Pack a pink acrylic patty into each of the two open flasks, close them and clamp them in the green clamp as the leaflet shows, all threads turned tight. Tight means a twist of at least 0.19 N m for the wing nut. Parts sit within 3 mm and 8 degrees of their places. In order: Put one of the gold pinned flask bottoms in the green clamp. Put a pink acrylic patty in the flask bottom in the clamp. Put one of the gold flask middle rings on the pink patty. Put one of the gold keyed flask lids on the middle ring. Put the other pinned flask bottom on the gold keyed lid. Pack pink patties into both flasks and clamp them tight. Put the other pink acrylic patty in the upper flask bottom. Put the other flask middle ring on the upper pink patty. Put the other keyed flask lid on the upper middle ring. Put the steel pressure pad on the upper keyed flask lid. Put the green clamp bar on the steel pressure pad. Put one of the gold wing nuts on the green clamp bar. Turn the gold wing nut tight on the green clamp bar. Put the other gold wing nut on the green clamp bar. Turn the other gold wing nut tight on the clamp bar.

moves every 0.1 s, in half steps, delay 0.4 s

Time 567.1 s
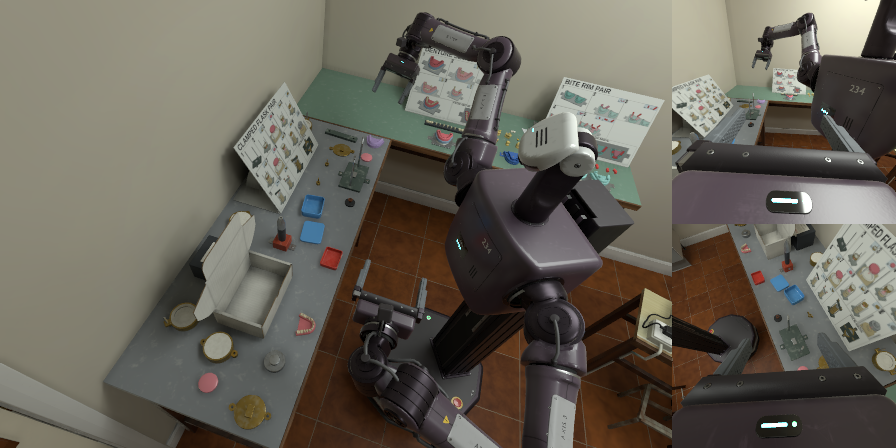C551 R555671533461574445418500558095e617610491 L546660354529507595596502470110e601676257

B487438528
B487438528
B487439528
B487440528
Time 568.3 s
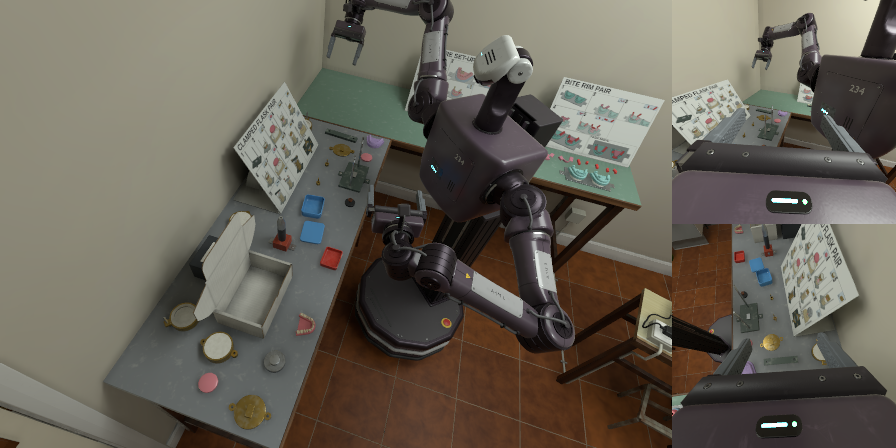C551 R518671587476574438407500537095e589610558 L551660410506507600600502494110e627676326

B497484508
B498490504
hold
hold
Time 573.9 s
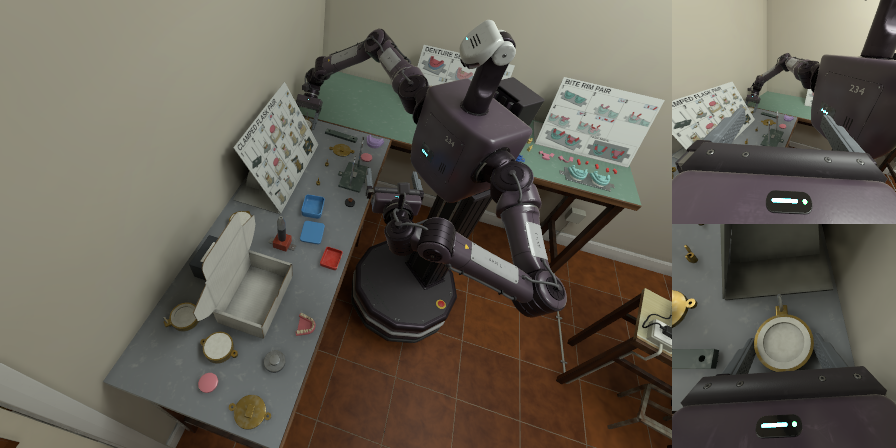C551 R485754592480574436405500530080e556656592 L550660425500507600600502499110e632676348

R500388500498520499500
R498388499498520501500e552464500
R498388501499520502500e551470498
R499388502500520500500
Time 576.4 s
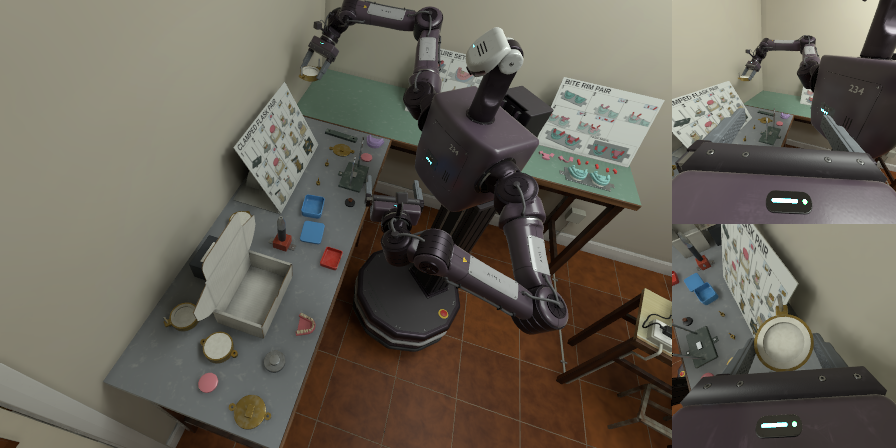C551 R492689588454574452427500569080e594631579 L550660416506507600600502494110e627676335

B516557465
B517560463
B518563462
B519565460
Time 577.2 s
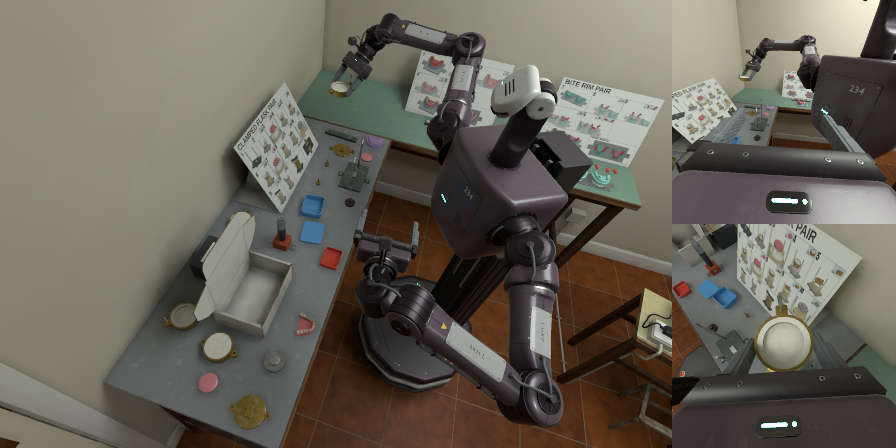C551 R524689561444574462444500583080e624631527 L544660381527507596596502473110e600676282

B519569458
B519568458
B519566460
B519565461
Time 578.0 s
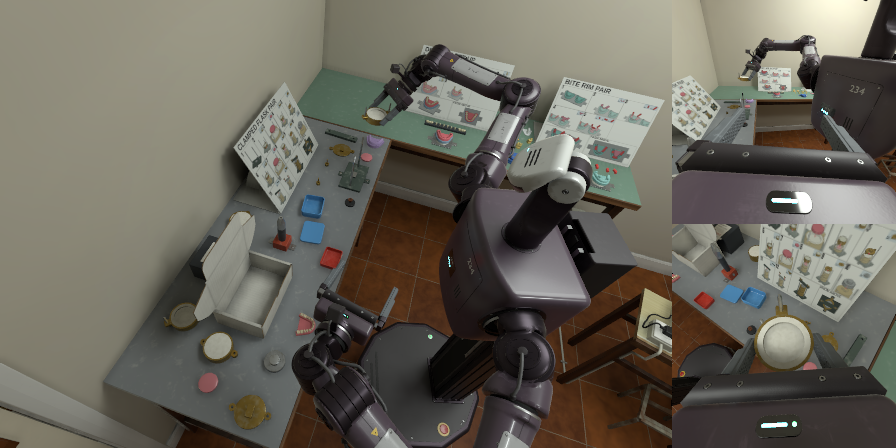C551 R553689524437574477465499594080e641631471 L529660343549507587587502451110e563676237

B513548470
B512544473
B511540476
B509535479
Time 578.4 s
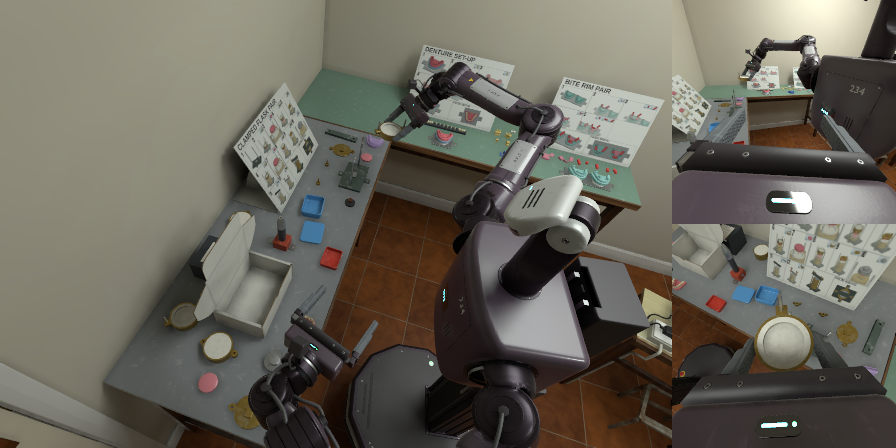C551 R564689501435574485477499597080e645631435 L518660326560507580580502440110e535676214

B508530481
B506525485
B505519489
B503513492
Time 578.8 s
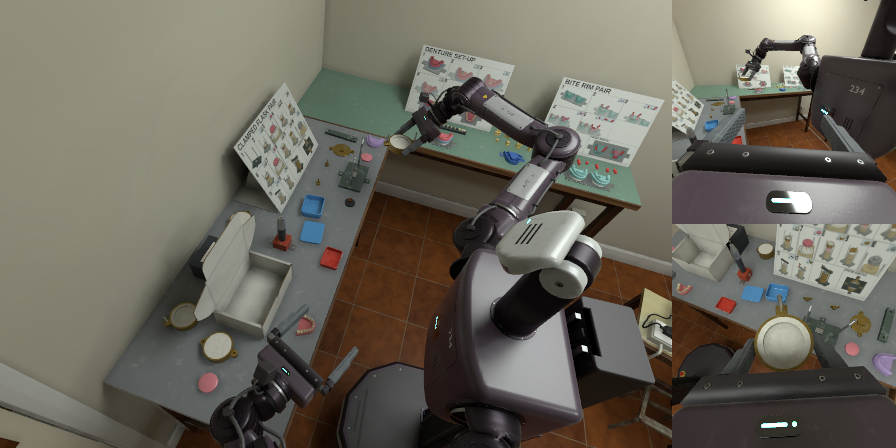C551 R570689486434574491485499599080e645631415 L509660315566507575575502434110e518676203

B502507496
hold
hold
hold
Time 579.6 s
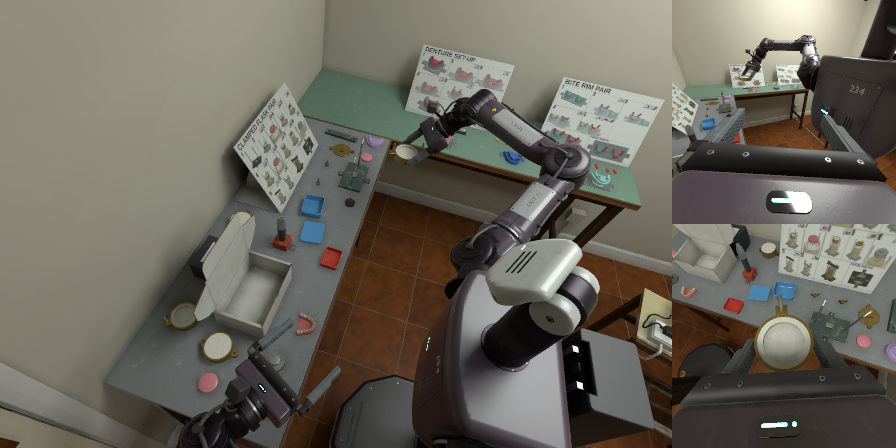C551 R573689478433574494490500600080e644631405 L504660310569507572572502430110e509676198

R484556533499512502500
R479572544501516502500
R477582550502518501500
R477584550500520500500
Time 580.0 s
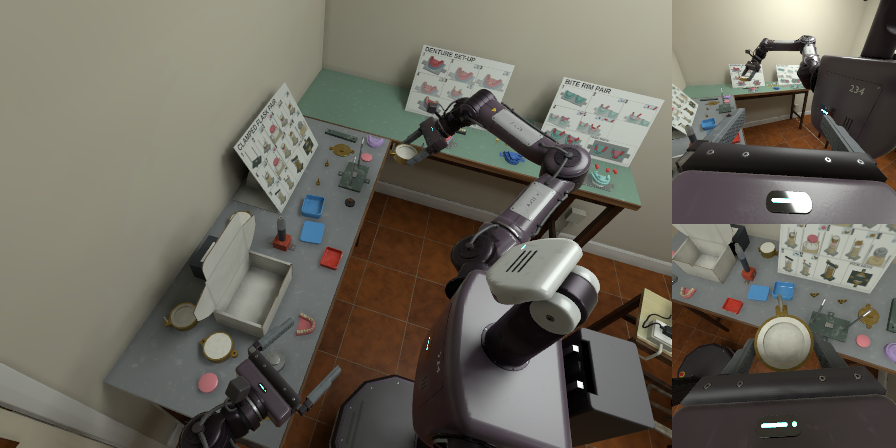C551 R572692479433574495492500600080e644633407 L504660309569507572572502430110e510676198

R475584551500520500500
R477584552502520501500
R477586552502520501500
R477584552500520500500
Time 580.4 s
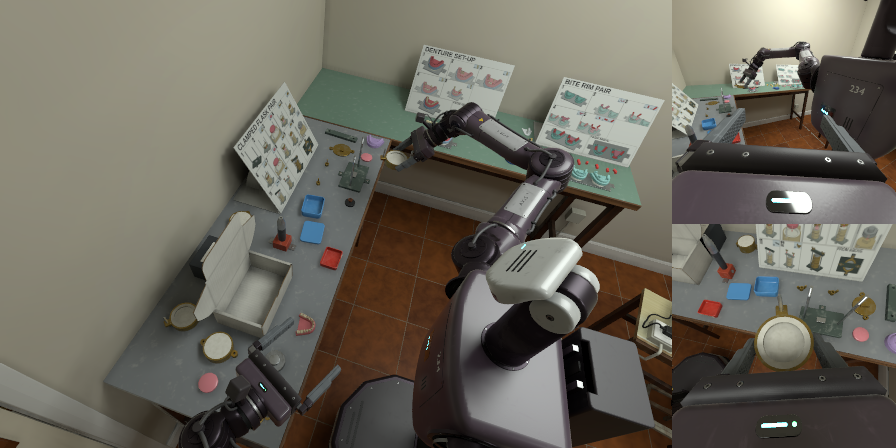C551 R568706488433574502502500600080e642641412 L504660310569507572572502430110e509676198

R473580551500520500500
R467574549502518501500
R455556539502512501500
R446536530502508501500
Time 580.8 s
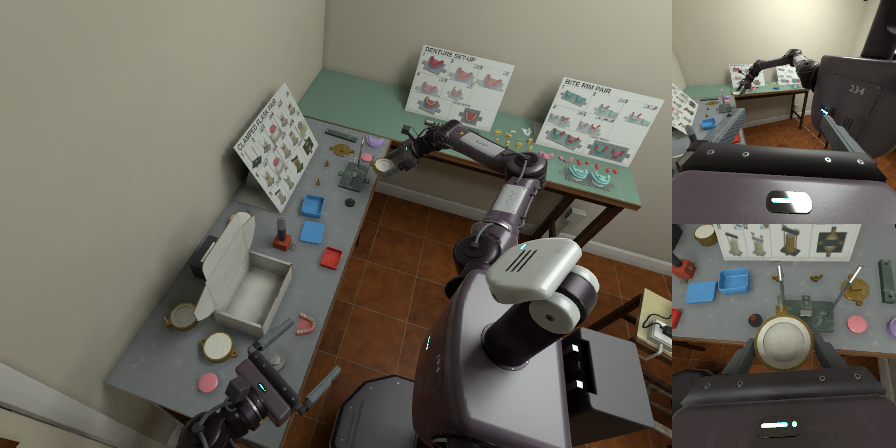C551 R562729502434574512519500598080e632654423 L504660310569507572572502430110e510676198

R440520522
R439512518
R451506513
R469504508
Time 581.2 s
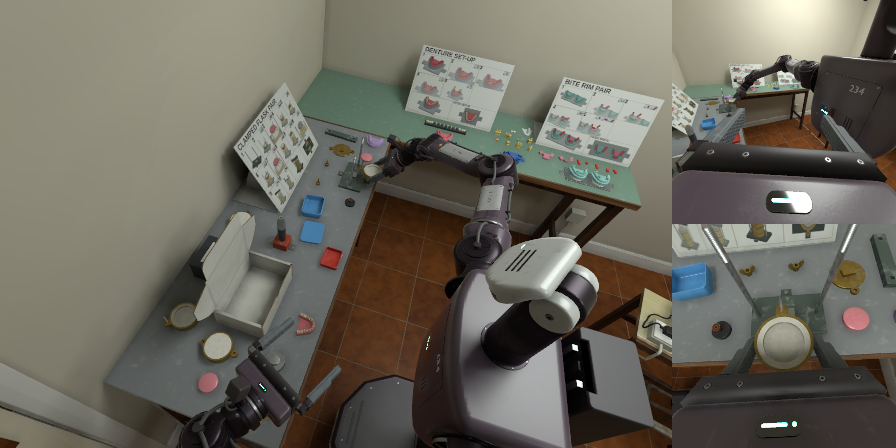C551 R553744512436574519529501596080e619662429 L504660310569507572572502430110e510676198

R487500502
hold
hold
hold
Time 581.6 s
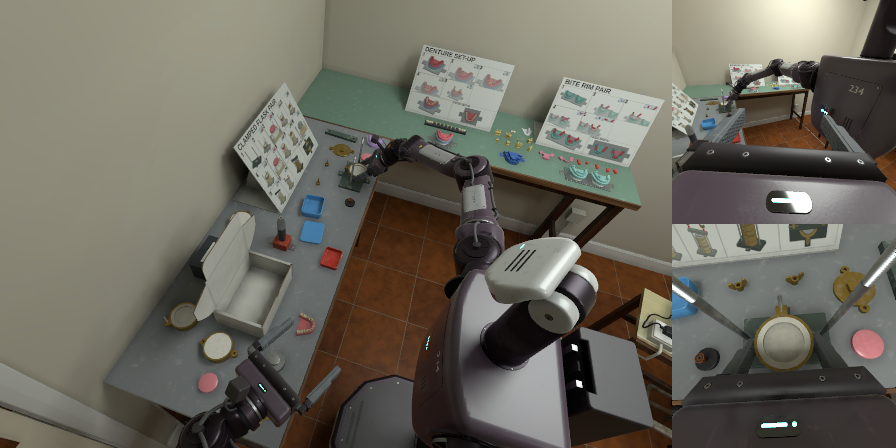C551 R541748517436574520531500595080e608667432 L504660310569507572572502430110e510676197

hold
hold
R499494496
hold
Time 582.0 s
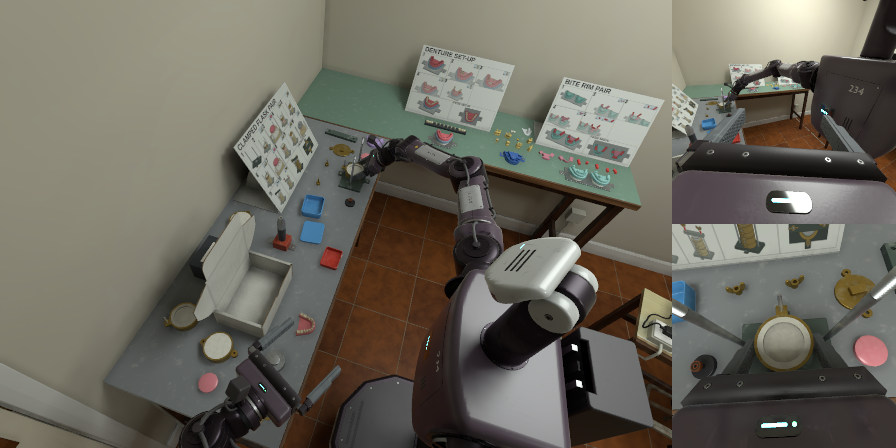C551 R540749517436574521531500595080e607667432 L504660310569507572572502430110e510676197

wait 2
R503496497
R502500499
R502504499
R501506498
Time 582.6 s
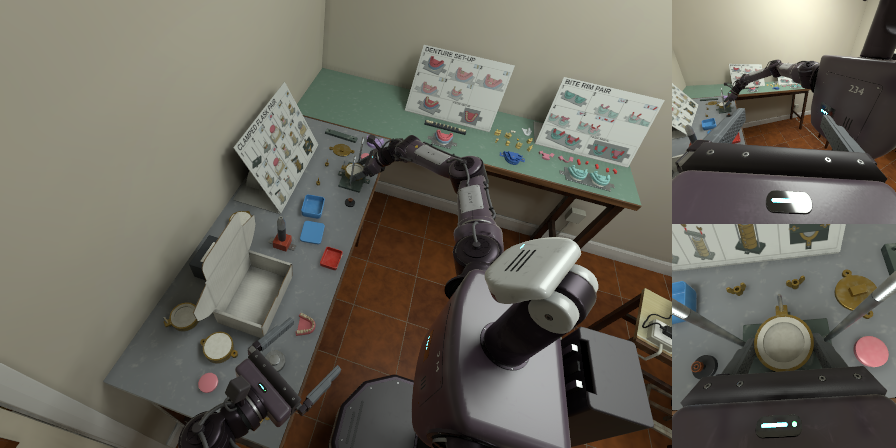C551 R539749517436574521531500595080e607667432 L504660310569507572572502430110e510676198

R502506499
R503506497
R501504496
hold
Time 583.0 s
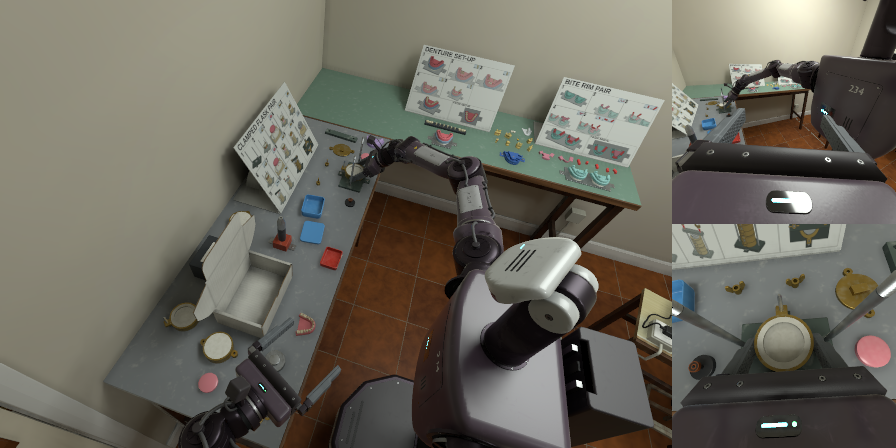C551 R539750517436574520530500595080e607668432 L504660310569507572572502430110e510676198

hold
R501496496500500500510
R501496496500500500506
hold
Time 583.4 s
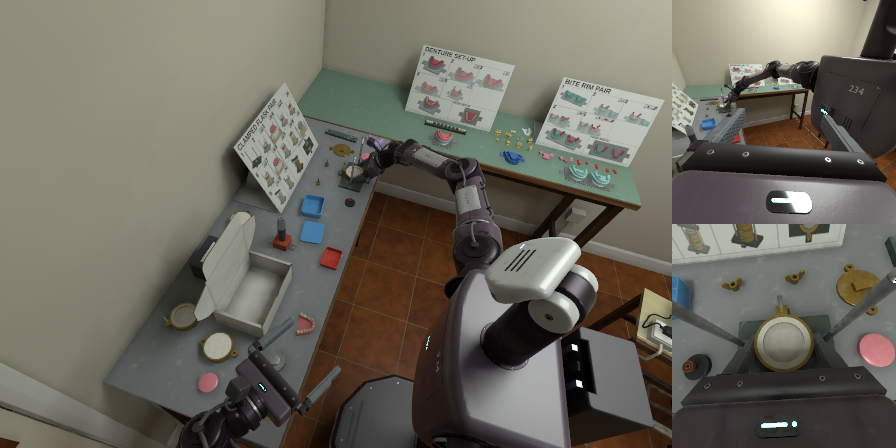C551 R539752517436574521531500595080e606669432 L504660310569507572572502430110e510676198

hold
hold
hold
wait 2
R512484493
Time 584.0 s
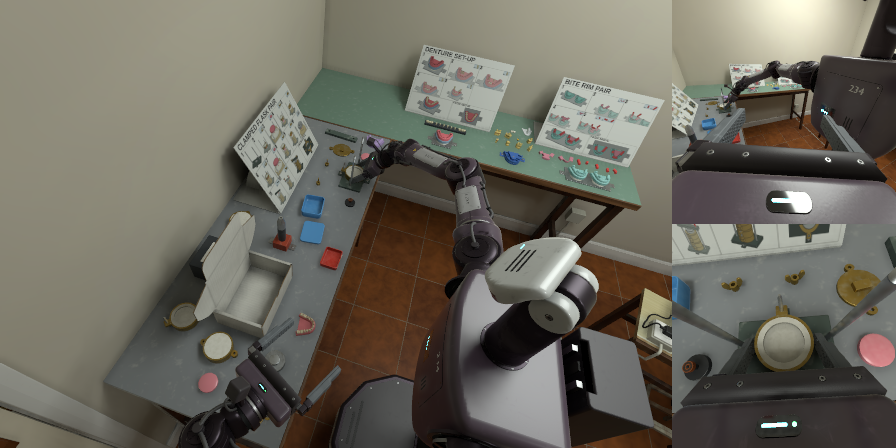C551 R539752517436574521531500595086e605669432 L504660310569507572572502430110e510676198

R524468488500500500479
R532450474500498500500
R529438456500494500500
R514436437500488500500
R495438422499484502500e560482478
R483438414499482502500e553488476
R482438410500480500500e548486476
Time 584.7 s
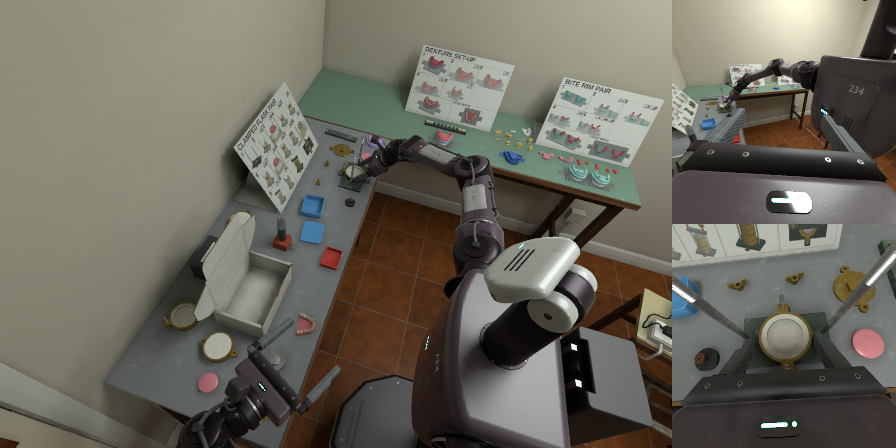C551 R543746515436574521530500595086e613664431 L504660310569507572572502430110e510676198

R483442408500480500500e540486478
R479444407498480501500
R473450405498480501500
R470460402498480499500
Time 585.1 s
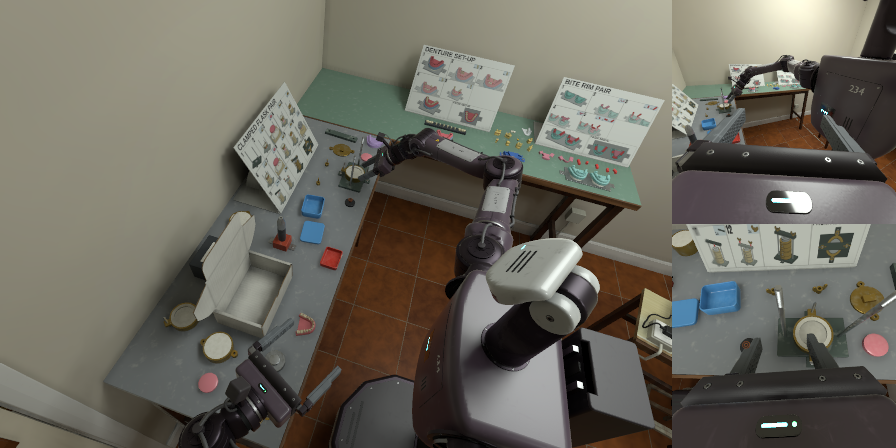C551 R543732499434574514521499598065e628659425 L504660309569507572572502430110e510676198

R464468400500480500500
R460476401499480502500e507504496
R456484400498480501500e495510503
R455492402498480501500e494508507
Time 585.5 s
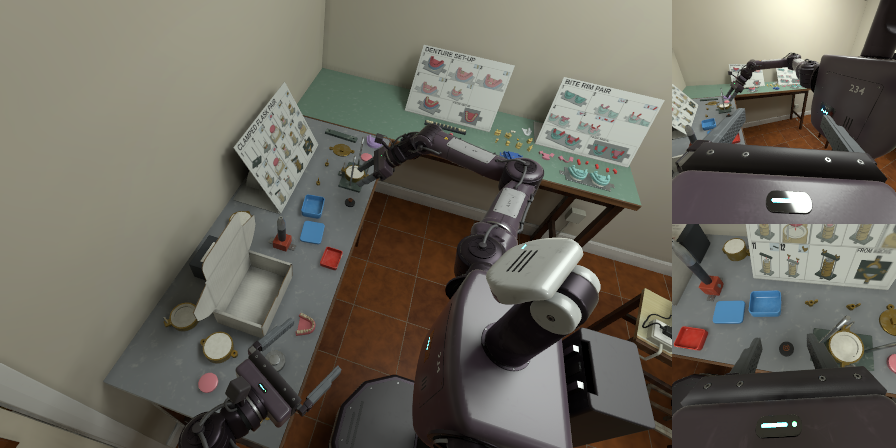C551 R537720477432574503504500600065e637655419 L504660309569507572572502430110e510676198

R453496403499482502500
R451496403500482500500
R451496403500480500500
R453498403499482502500
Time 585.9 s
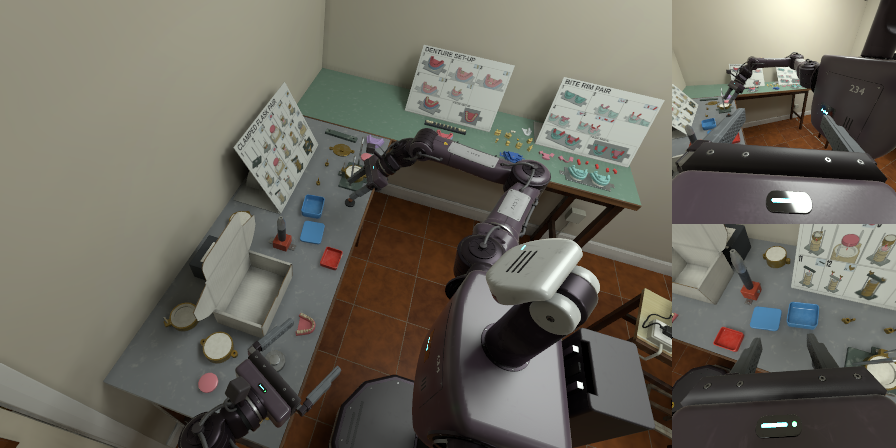C551 R529716458432573494491500600065e638656419 L504660309569507572572502430110e509676198

R453498403499482502500
R453498403499482502500
R453498403500482500500
R453496403500482500500
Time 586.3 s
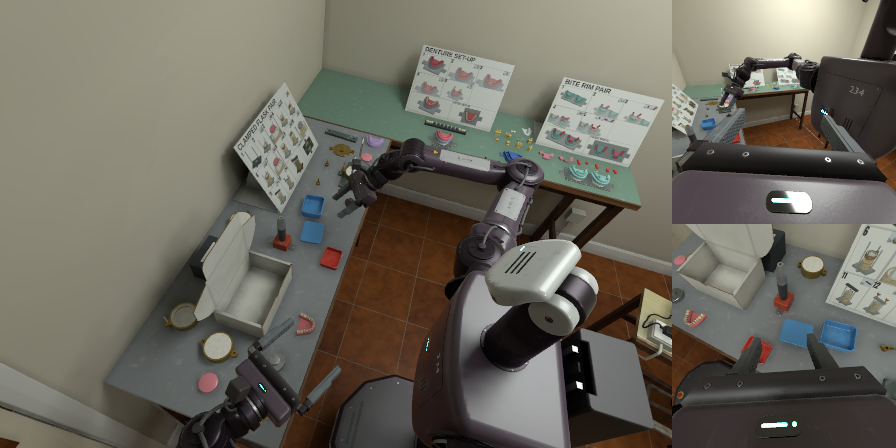C551 R516715434434573483475500597065e633657422 L504660309569507572572502430110e509677198

R453498403499482502500
R453498403499482502500
R455498404500480500500
R455498404499480502500e418518518
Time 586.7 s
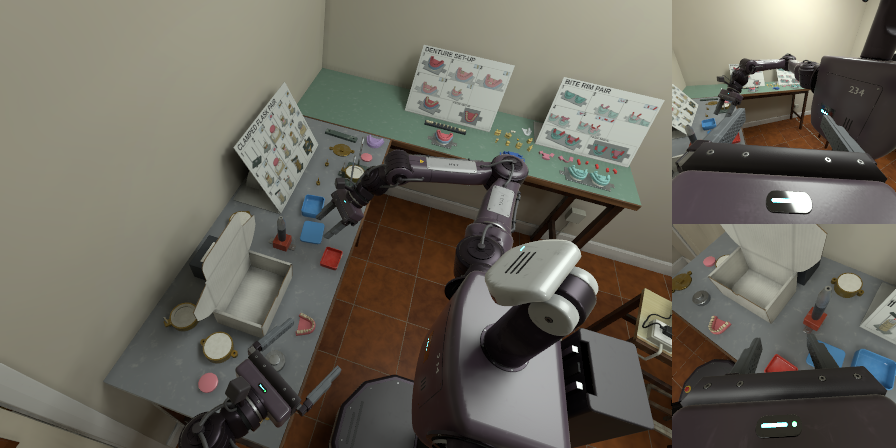C551 R504715413436573474462500593065e622659428 L504660309569507572572502430110e509677198

R452500405499482502500e411512514
R452498405500482500500
R450500407500482500500
R449504408499482502500
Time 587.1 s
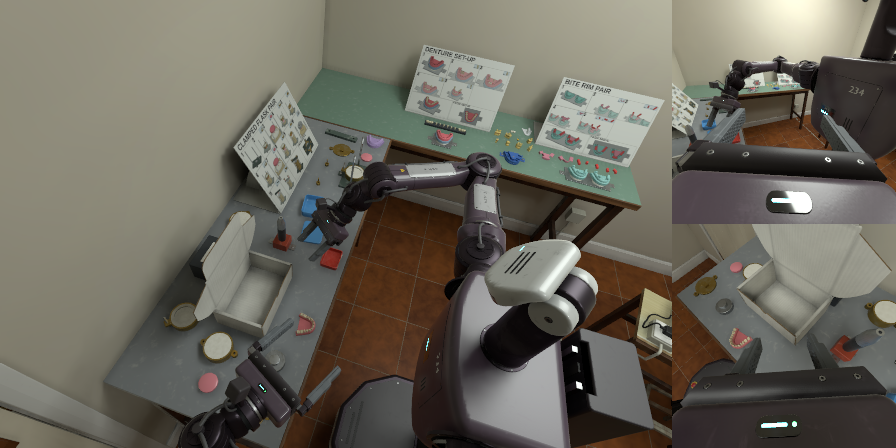C551 R495715395440572466451500587065e611663431 L504660309569507572572502430110e509677198

R446506412499482502500
R443508415499482502500
R438512418499482502500e399510467
R438514420500482500500e400502459
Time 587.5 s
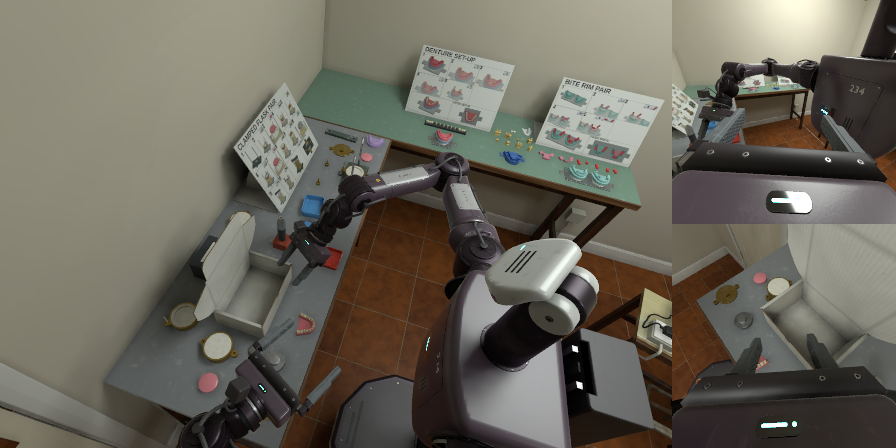C551 R483715374445572458439500579065e590666433 L504660309569507572572502430110e510676198

R435514421499482502500
R434516425499484502500
R436520425498484499500
R437526428499484502500
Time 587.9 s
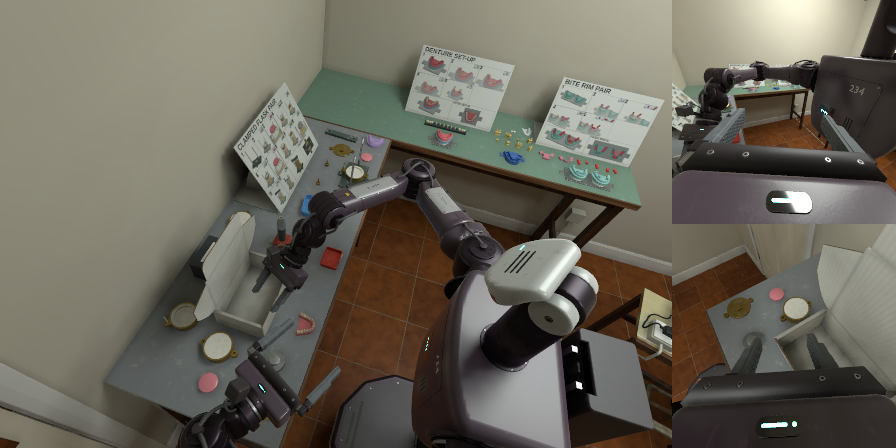C551 R469718355451571450428500570065e568669428 L504660309569507572572502430110e510676198

R448546435499488502500
R459564447499494502500
R472572459
R482566470
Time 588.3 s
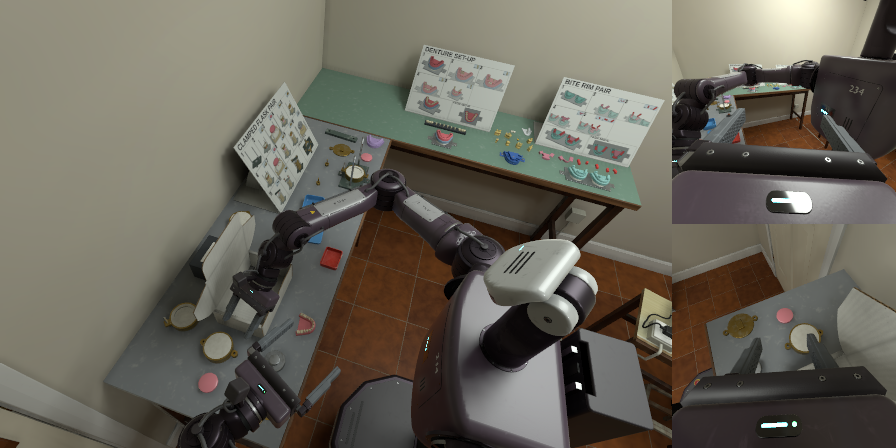C551 R454722338459571443419501559065e547671416 L504660309569507572572502430110e510676198

R489552480
R493532488
R499514496500500500500
R502502501
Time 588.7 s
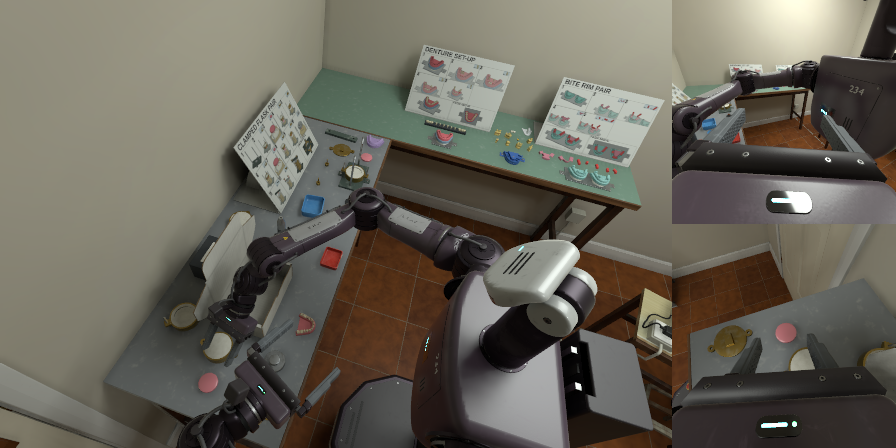C551 R443735325462571441416500554065e535676404 L504660309569507572572502430110e510676198

hold
hold
hold
R503498503
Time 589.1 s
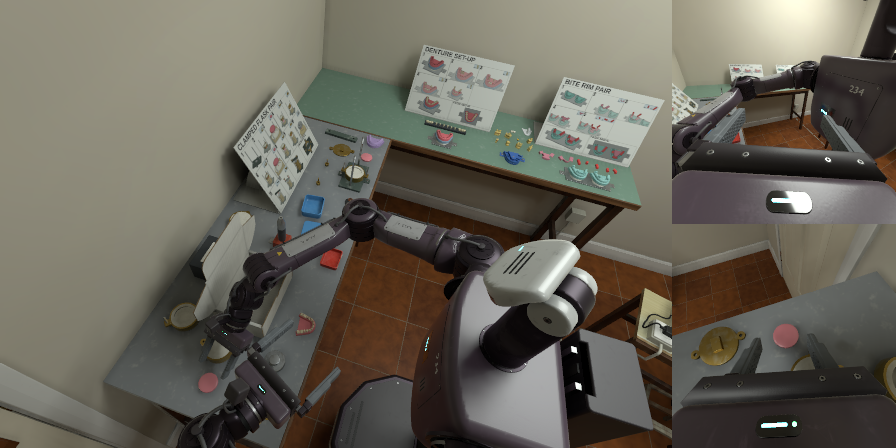C551 R441743322462571441416500554065e533679399 L504660309569507572572502430110e510676198

R505500506
hold
R503498503
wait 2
R498512493
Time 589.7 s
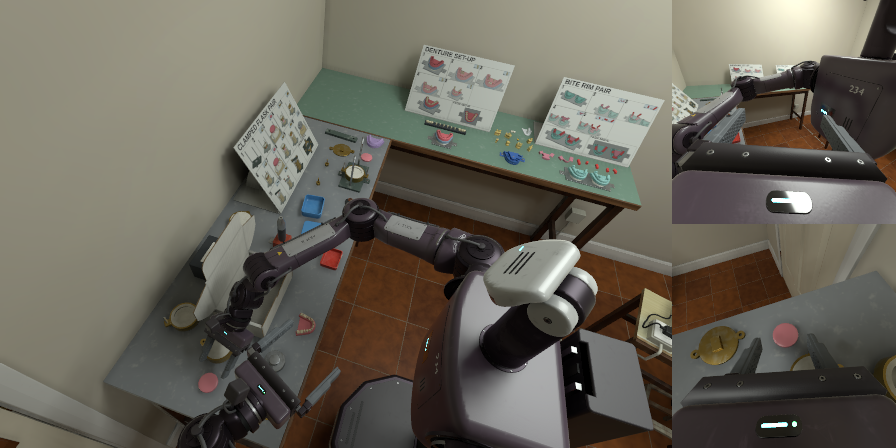C551 R441744322462571441416500554065e533679399 L504660309569507572572502430110e510676198

R490526485
R487536473
R484538470
R486532475
R492520483
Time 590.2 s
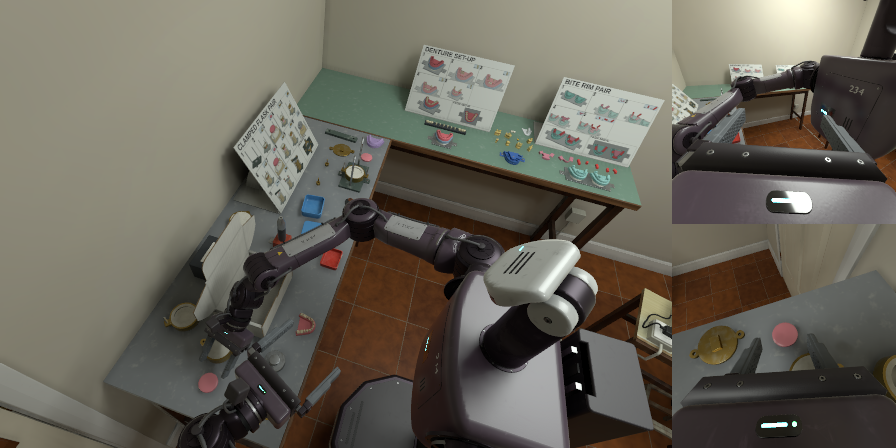C551 R441746321462571441416500554065e532681397 L504660309569507572572502430110e510676198

R498508491
hold
R501498502
R501498502500500500460
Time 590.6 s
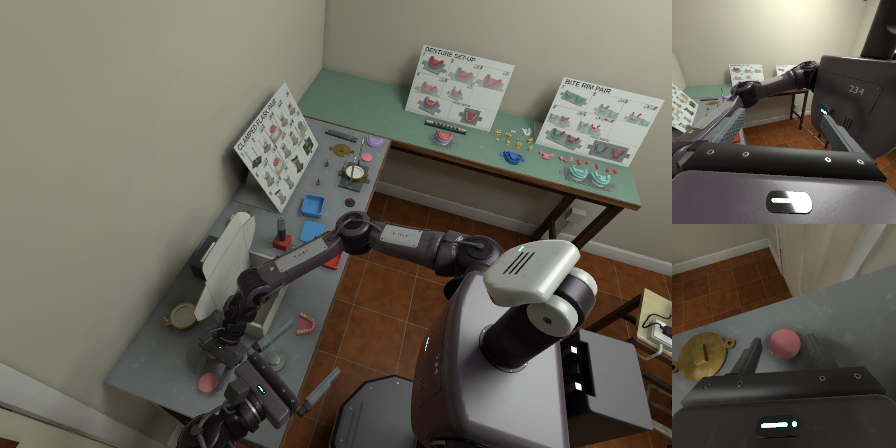C551 R437753316462571441416500554065e529683390 L504660309569507572572502430110e510676198

R502498501500500500460
R504498501499500502460
hold
R503498503500500500460
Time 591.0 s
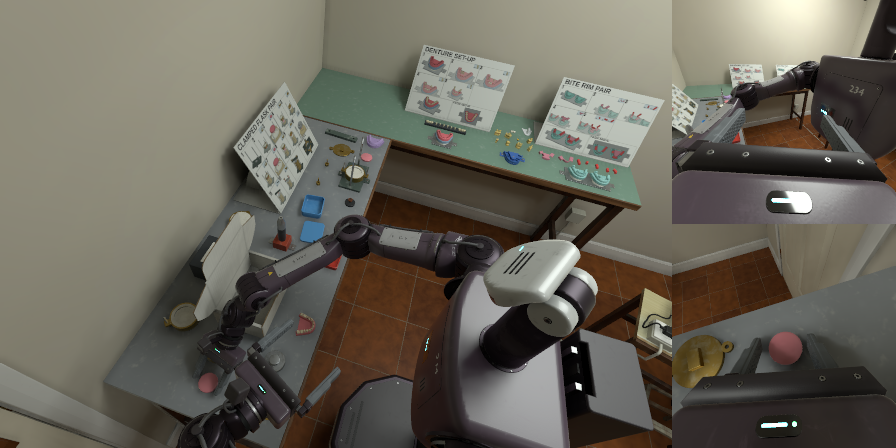C551 R436754315462571441416500554065e529684388 L504660309569507572572502430110e510676198

R502496501500500500490
R502496501500500500490
R502498501500500500490
hold
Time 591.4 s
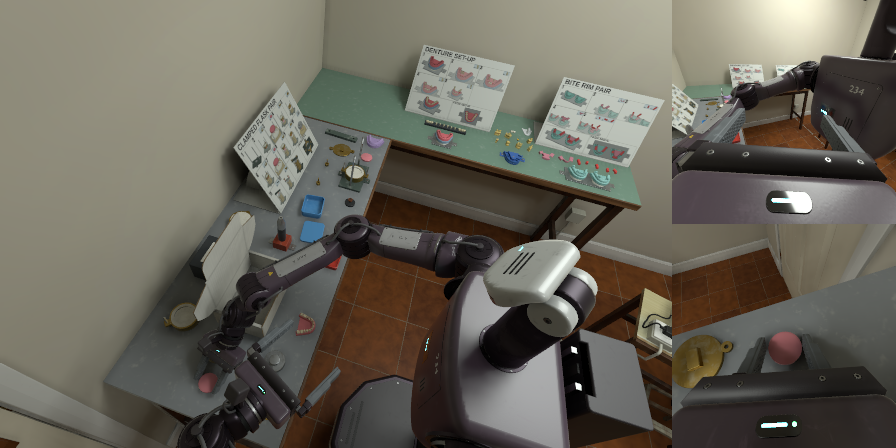C551 R436754315462571441416500554049e529684389 L504660309569507572572502430110e510676198

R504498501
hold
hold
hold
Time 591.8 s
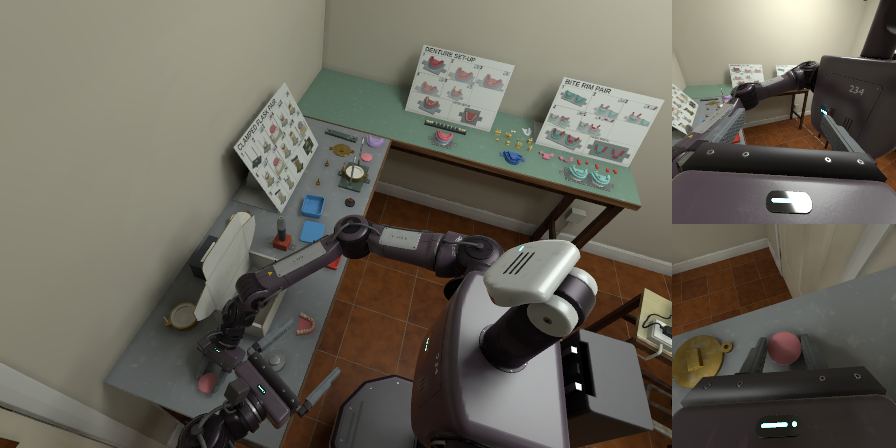C551 R436754315462571441416500554049e529684388 L504660309569507572572502430110e510676198

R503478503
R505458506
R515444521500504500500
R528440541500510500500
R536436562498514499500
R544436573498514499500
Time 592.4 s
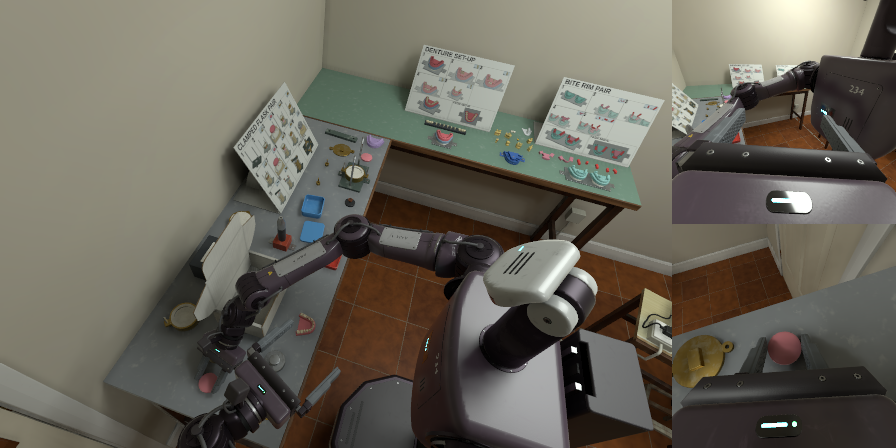C551 R436751315462571441416500554049e529682390 L504660309569507572572502430110e510676198

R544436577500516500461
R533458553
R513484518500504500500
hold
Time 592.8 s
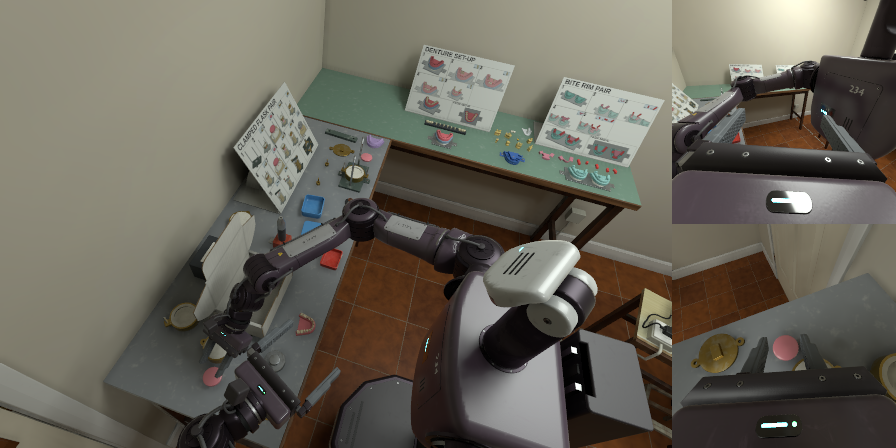C551 R441740323458571443420500560039e535679401 L504660309569507572572502430110e510676198

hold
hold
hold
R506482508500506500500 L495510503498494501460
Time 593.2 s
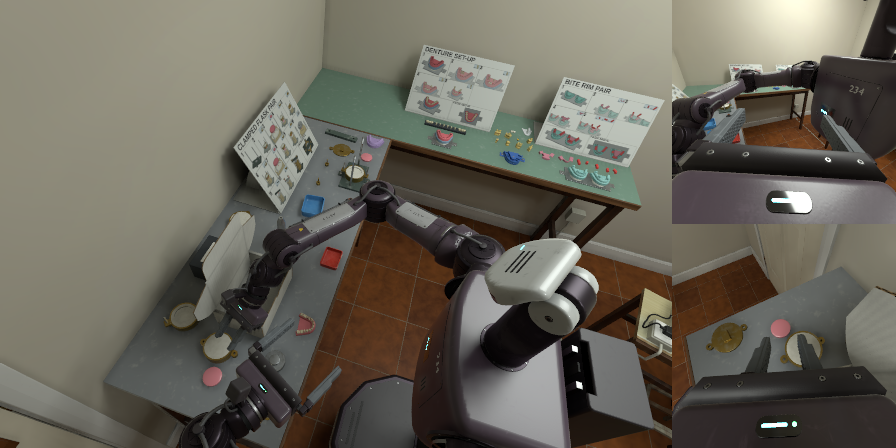C551 R448731334453571447425500566025e543676412 L504660309569507572572502430110e510676198

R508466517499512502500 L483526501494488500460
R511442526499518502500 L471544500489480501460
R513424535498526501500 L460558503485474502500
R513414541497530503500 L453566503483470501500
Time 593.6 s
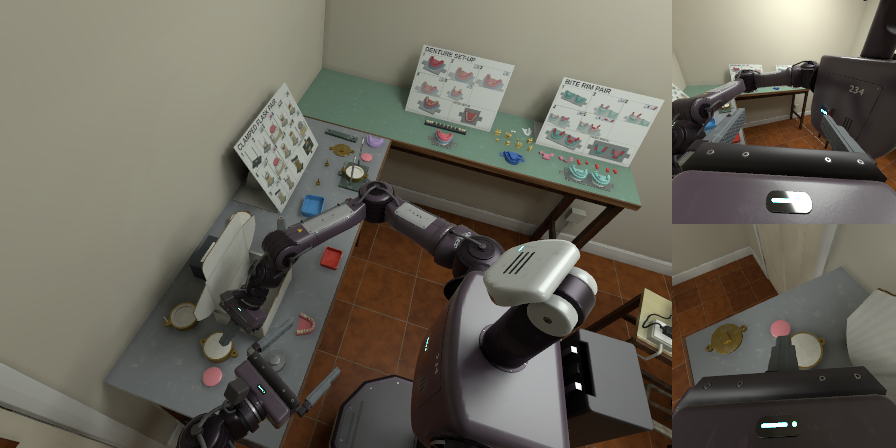C551 R448731334453571447425500566000e543676412 L504660309569507572572502430110e510676198

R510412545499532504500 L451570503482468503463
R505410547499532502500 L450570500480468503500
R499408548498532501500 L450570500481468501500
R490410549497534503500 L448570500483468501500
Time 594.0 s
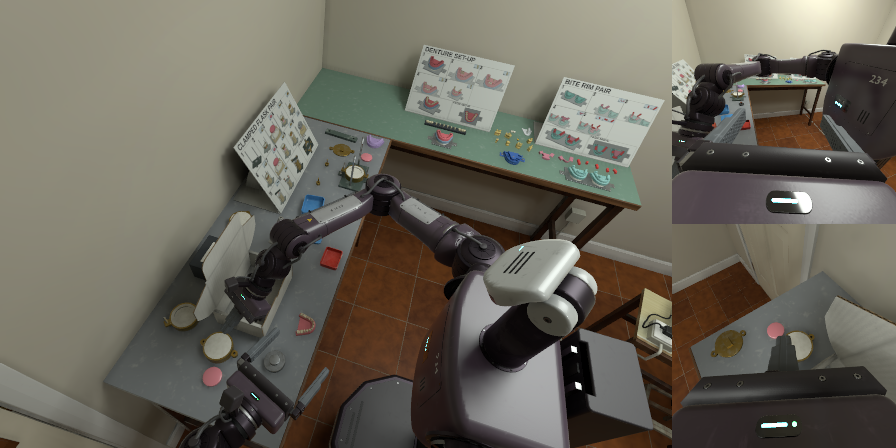C551 R449719339445570454435500576000e548672417 L497670309559513580581498441102e513675194

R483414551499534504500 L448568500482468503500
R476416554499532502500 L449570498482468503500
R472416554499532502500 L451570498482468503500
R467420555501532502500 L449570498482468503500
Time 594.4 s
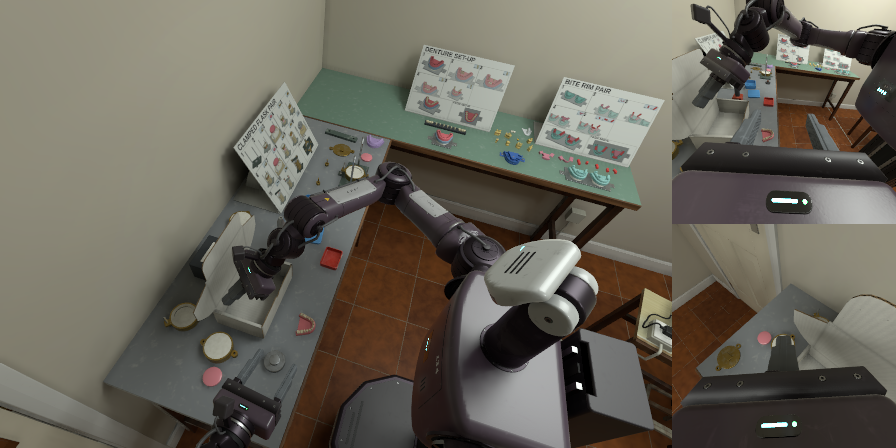C551 R450700350434568468456500590000e552665420 L485685310538525589593492463065e516675191

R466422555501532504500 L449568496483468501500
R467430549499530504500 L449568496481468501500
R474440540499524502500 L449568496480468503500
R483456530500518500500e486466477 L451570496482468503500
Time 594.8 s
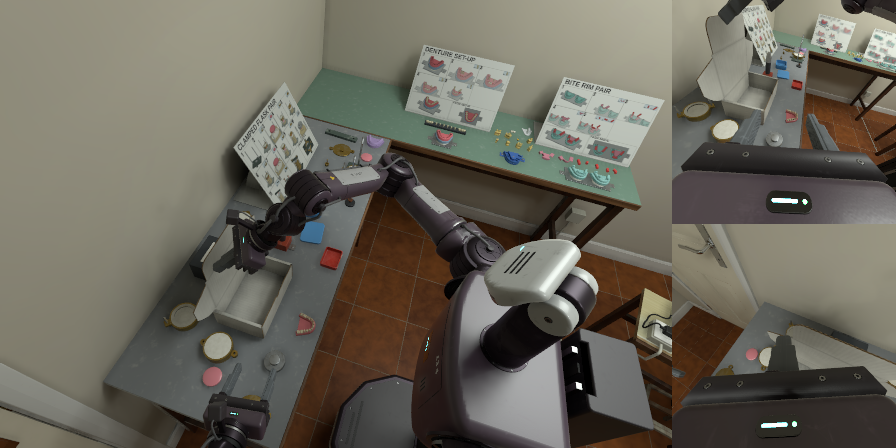C551 R444679363426566487483500599000e549654417 L472703310512539591599491491065e518676191

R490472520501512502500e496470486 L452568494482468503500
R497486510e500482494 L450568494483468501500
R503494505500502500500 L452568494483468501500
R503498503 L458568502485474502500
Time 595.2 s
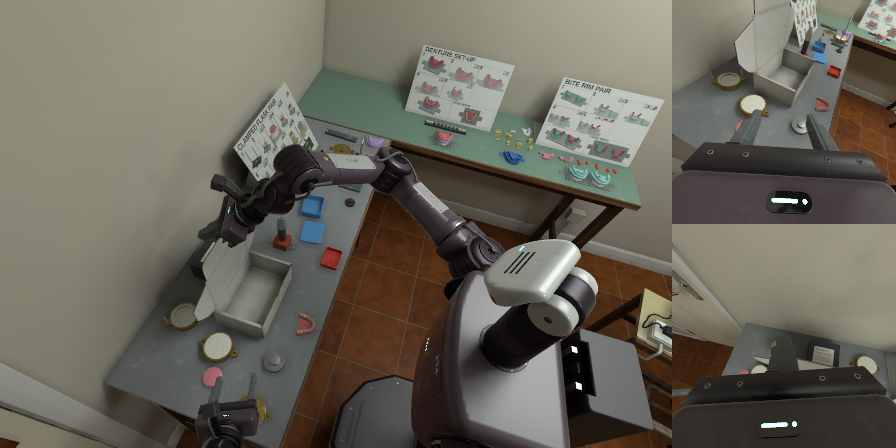C551 R438666372424565501501500600000e545648413 L461717309493550586599492513065e517679192

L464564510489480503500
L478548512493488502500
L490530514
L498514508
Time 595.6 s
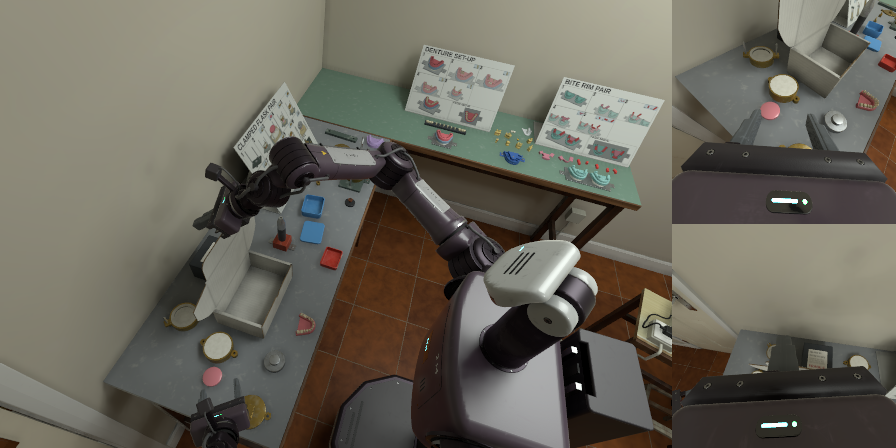C551 R436662375424564506507500600000e545643412 L448735308471562573592497539065e513686198

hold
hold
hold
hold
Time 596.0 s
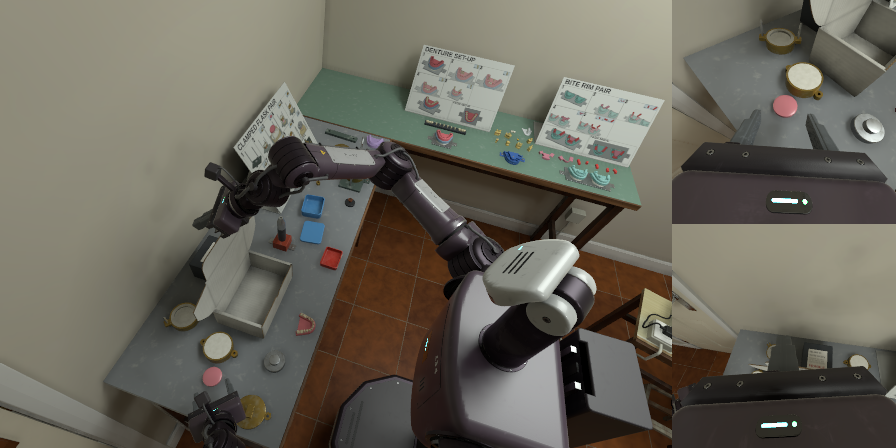C551 R436662375424564505507500600000e545643412 L443745311465564568589500545065e511690202

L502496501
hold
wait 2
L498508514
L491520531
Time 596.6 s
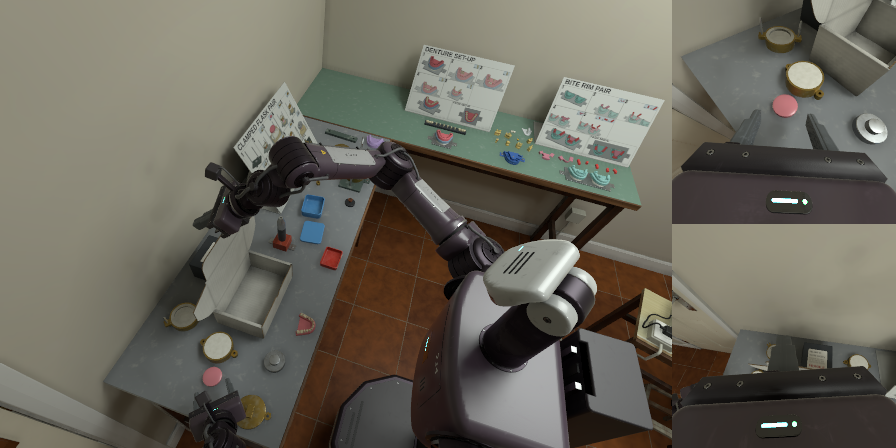C551 R436662375424564506507500600000e545643412 L443745311465564568589500546065e511690202

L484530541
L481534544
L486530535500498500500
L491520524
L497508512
